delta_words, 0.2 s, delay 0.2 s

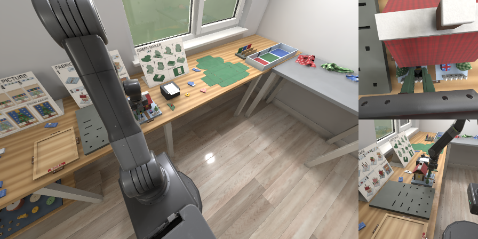R -253 634 542, -10 99 12, 84 1 55, 15. Base. Camera 706, 0 80 60, 100 0 0

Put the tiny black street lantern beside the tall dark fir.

R right 0 tipaway 0 open 15 B500500500
